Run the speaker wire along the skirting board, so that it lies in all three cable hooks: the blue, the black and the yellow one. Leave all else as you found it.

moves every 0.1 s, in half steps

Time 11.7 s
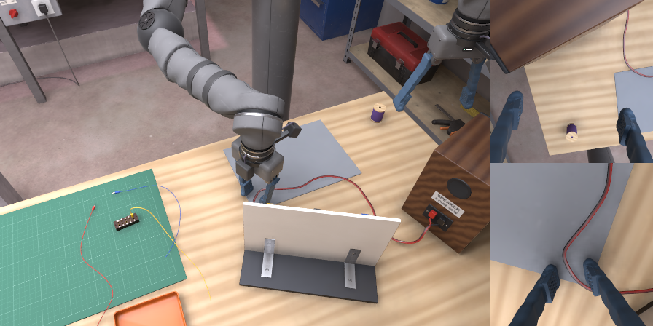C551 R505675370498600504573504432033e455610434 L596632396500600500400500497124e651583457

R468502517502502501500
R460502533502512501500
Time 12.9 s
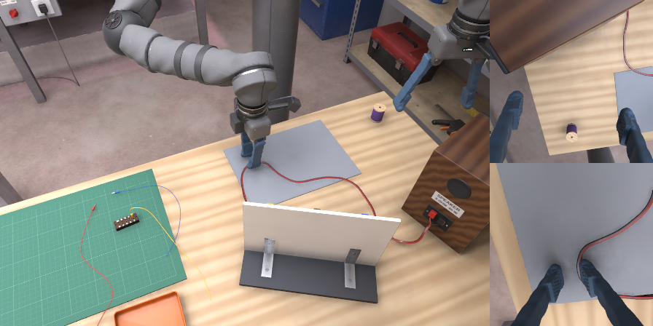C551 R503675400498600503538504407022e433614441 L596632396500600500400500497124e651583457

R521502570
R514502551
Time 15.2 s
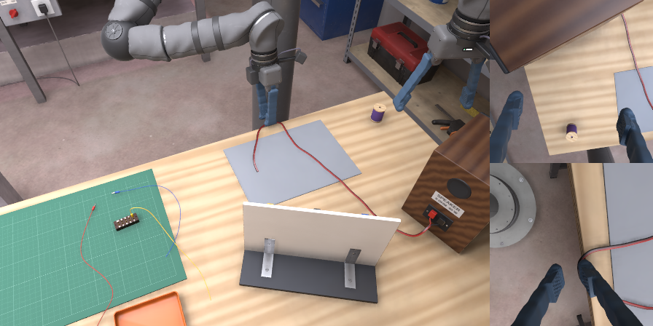C551 R515678435508597479536478410020e427624451 L596632396500600500400500497124e651583457

R507500474453500481500
R507500474453500481500
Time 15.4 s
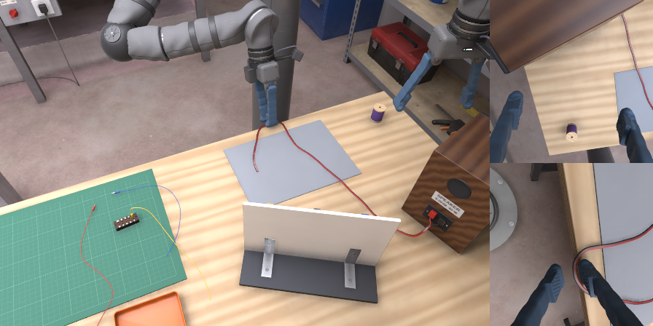C551 R516678432513593467535464413022e424628455 L596632396500600500400500497124e651583457

R506500481453500481500
R507498483455500482500
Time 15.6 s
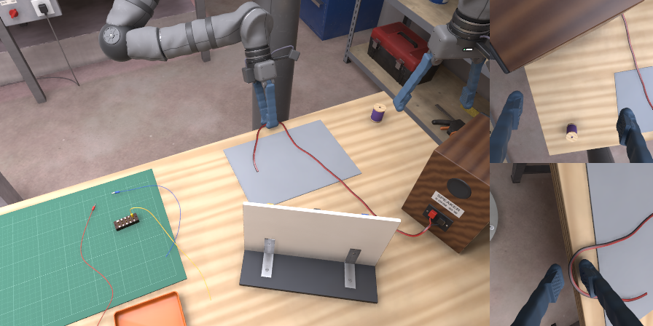C551 R517678431518587455532451419022e422631460 L596632396500600500400500497124e651583457

R504498488466500486500
R503496495
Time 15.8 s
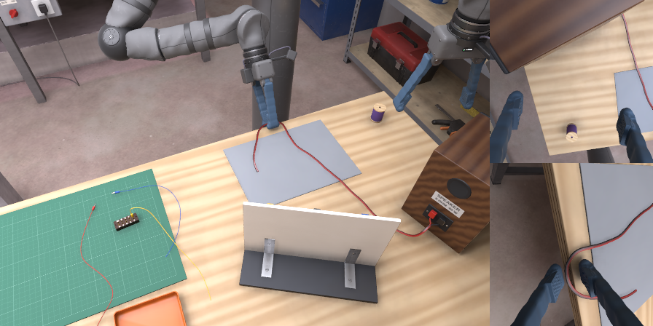C551 R517678430522581445530441425022e420633463 L596632396500600500400500497124e651583457

hold
R501500498496500498478
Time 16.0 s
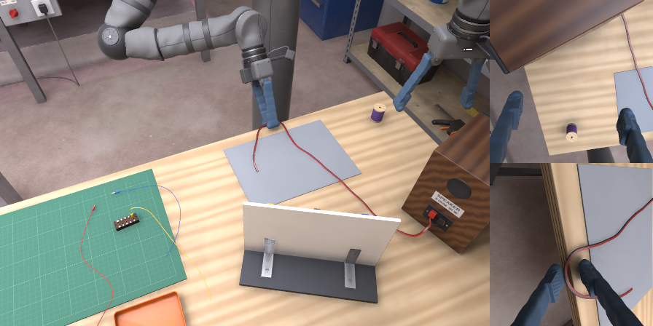C551 R517678430523579443529438427022e419633464 L596632396500600500400500497124e651583457

hold
R500500500500500500500
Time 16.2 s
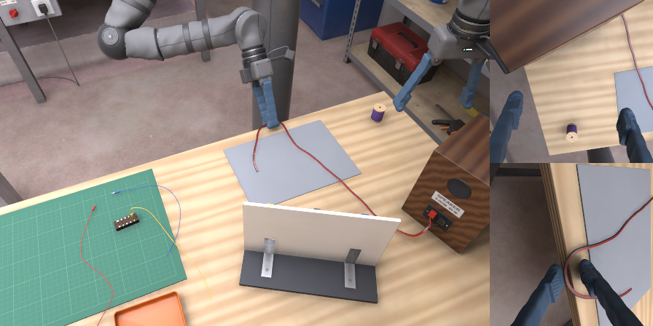C551 R517678430523578442529438427021e419633465 L596632396500600500400500497124e651583457

hold
hold
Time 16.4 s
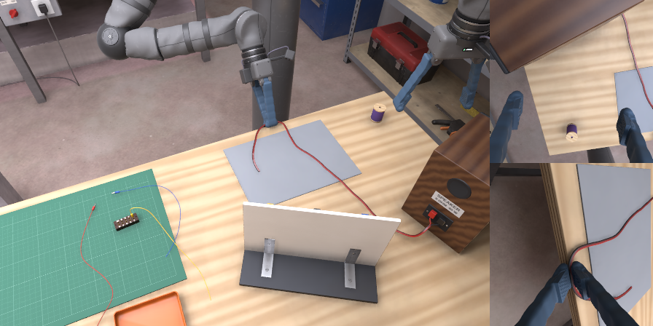C551 R517678429523578443529438427000e419633465 L596632396500600500400500497124e651583457

hold
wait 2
R500486500501508494500
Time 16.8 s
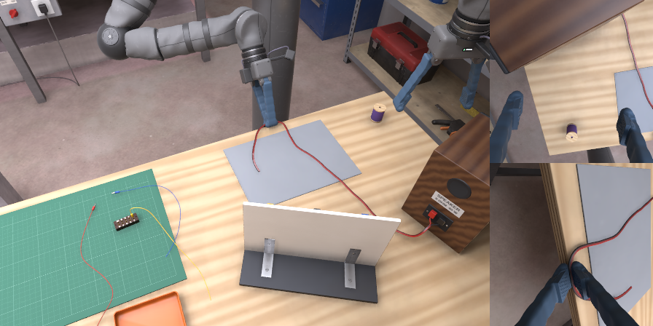C551 R517678429523579443529438427000e419633465 L596632396500600500400500497124e651583457

R500472500502518488500
R502458496503530481500
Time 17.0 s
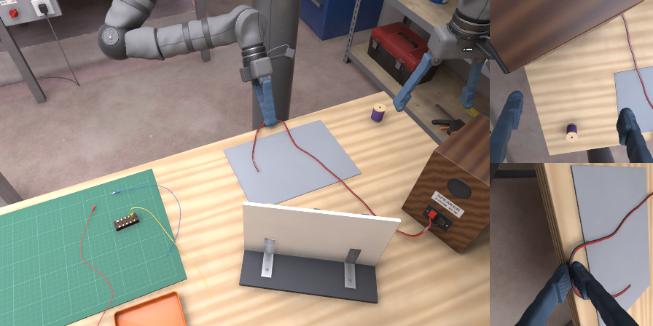C551 R517676429523578442524438426000e419634465 L596632396500600500400500497124e651583457

R507452488503536477500
R516452466503540474500
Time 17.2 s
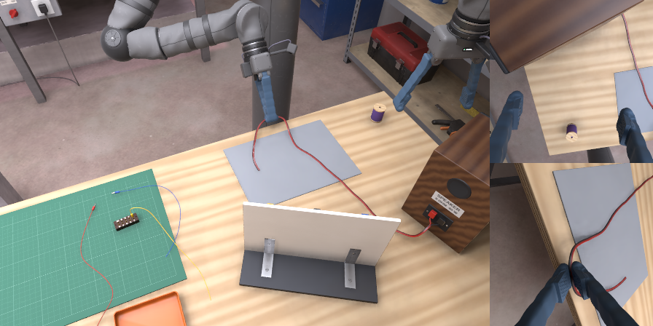C551 R517672429522577441513438423000e421636466 L596632396500600500400500497124e651583457

R527456446503540474500
R537462427504540472500
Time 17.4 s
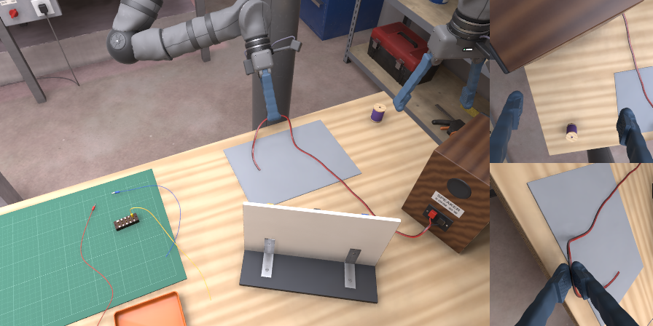C551 R519668425521576439499438422000e424638466 L596632396500600500400500497124e651583457

R544466415505540473500
R546468407504542472500
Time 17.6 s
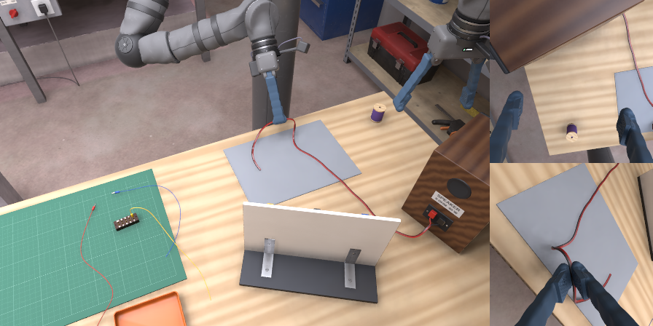C551 R523665418520576438485440422000e430639464 L596632396500600500400500497124e651583457

R548468403504542472500
R548468403503542474500
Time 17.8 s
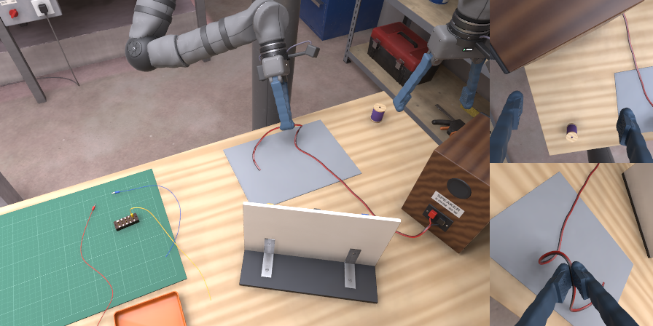C551 R527663410518575437471443423000e437641462 L596632396500600500400500497124e651583457

R550466404503540474500e583498465
R550466404504540472500
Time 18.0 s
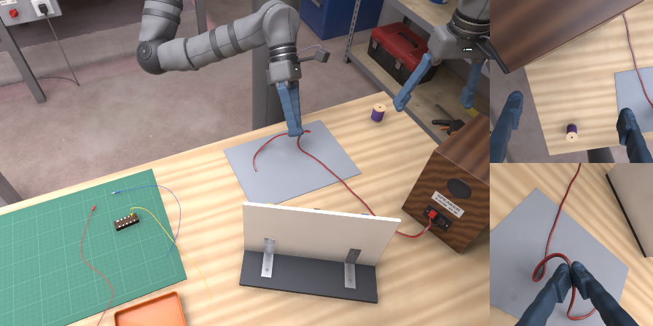C551 R531660402516575436458446427000e444641459 L596632396500600500400500497124e651583457

R550468404504540472500
R548468403502540471500
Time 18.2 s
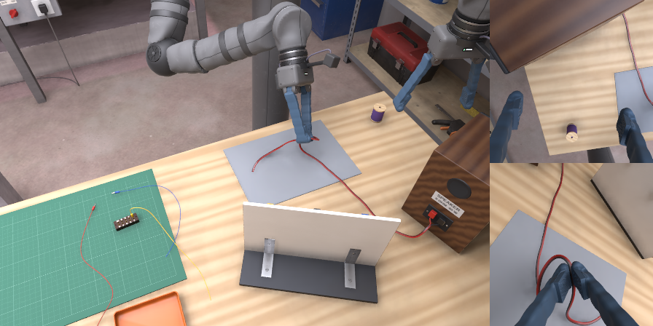C551 R535657394514575435446451432000e451640456 L596632396500600500400500497124e651583457

R550468404501540473500
R548468403501542473500
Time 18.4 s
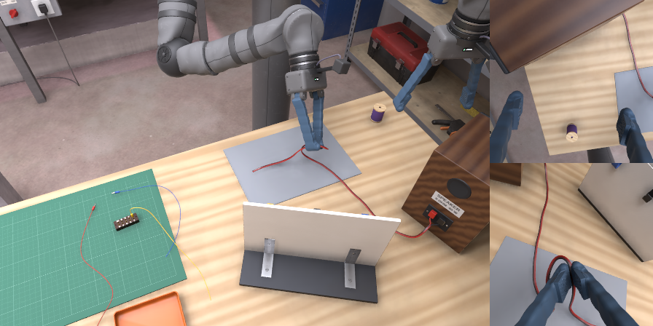C551 R539655386513574434434457438000e458639454 L596632396500600500400500497124e651583457

R550466404504542472500e587466465
R550468404504540472500
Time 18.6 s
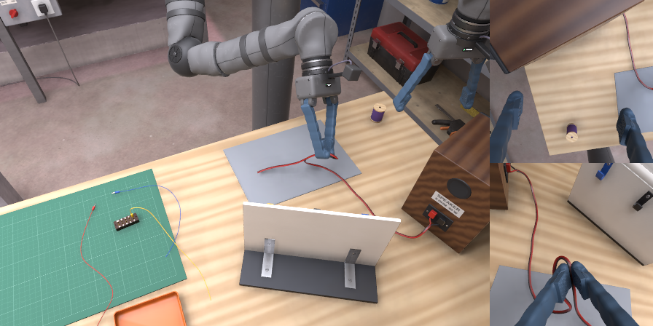C551 R543652378510574434424463446000e466637451 L596632396500600500400500497124e651583457

R550466404502540471500
R548466403501540473500
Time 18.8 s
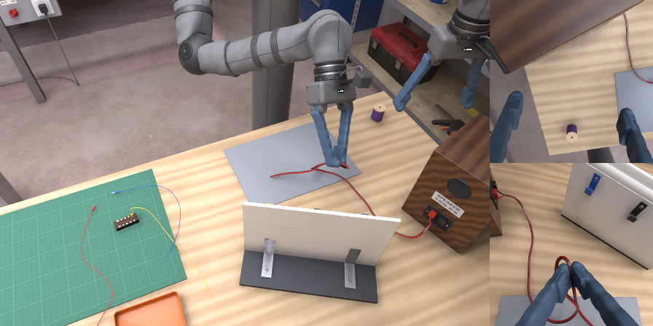C551 R548650370508575434416470455000e473633448 L596632396500600500400500497124e651583457

R548466403501540473500
R548468403501540473500
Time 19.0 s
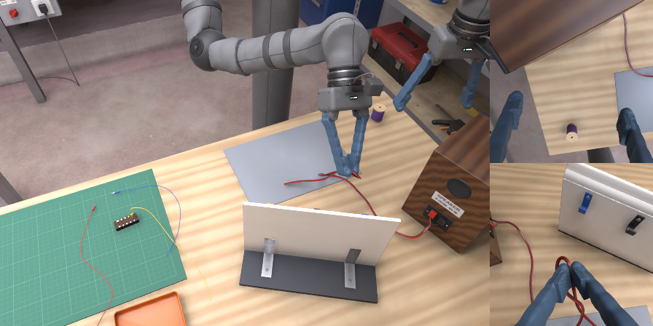C551 R552647362506575434409477466000e481628445 L596632396500600500400500497124e651583457

R548468408501540473500e582416467
R544470415502536476500
